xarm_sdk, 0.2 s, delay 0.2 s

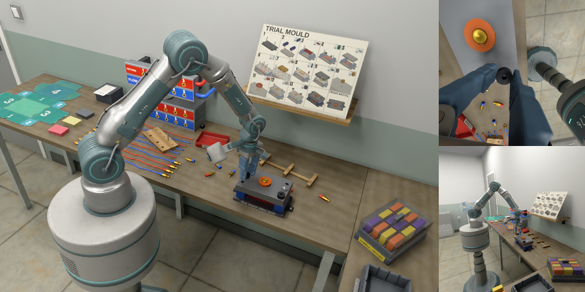R 487 -223 137, -8 1 -100, -98 18 8, 29. Camera -377 -811 1059, 62 51 -60, 65 -76 2
arm.set_servo_cartesian([487.4, -222.8, 136.7, 175.2, -0.1, -100.2])
arm.set_gripper_position(270)

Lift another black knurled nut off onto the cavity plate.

arm.set_servo_cartesian([476.6, -229.2, 112.9, 175.2, 0.1, -112.3])
arm.set_gripper_position(168)
